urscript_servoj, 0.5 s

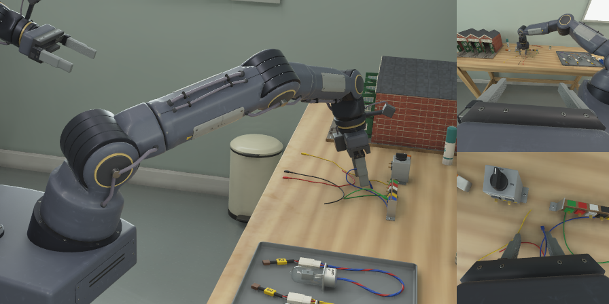R joints 32 62 25 39 124 -68 56, 636 -530 882, 11 -25 -96, -91 -42 0, 50. L joints 3 13 -6 112 58 67 56, 427 92 1122, 16 -93 -34, -99 -15 -3, 110. Torso joints 524. Camera -887 -840 1504, 86 37 -35, 40 -92 3
servoj([0.5628, 1.0866, 0.4406, 0.6748, 2.1702, -1.1835, 0.9830]) # right
rq_move(138) # right
servoj([0.0496, 0.2326, -0.1132, 1.9516, 1.0151, 1.1761, 0.9768]) # left
rq_move(0) # left
set_torso([0.524])

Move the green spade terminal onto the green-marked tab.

servoj([0.5340, 1.0183, 0.4229, 0.7079, 2.1500, -1.2133, 1.0553]) # right
